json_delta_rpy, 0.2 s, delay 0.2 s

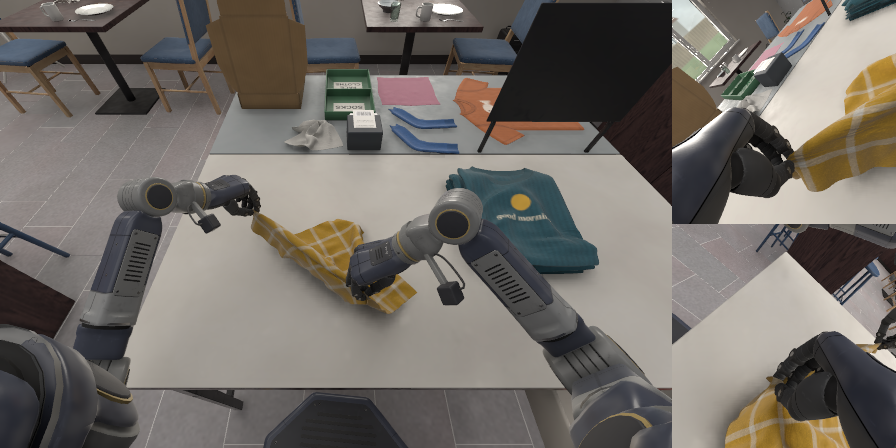R 347 -37 911, 0 -3 -100, -15 99 -3, 0, tips 15 48 121, 22 59 126, 4 52 123, -12 53 122, -28 54 109. L 532 254 910, 20 -13 -97, -82 52 -24, 0, tips 15 -46 122, 22 -59 126, 5 -51 123, -13 -50 122, -28 -53 109. Base. Head 5 52. Camera 108 7 1430, 61 5 -79, 9 -100 0

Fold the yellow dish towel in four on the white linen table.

{"right": {"position": {"x": -13.2, "y": 8.8, "z": -13.9}, "rotation": {"roll": -0.3, "pitch": 0.1, "yaw": 0.4}}, "left": {"position": {"x": -13.6, "y": 9.2, "z": -14.3}, "rotation": {"roll": 0.4, "pitch": 0.4, "yaw": 0.2}}}
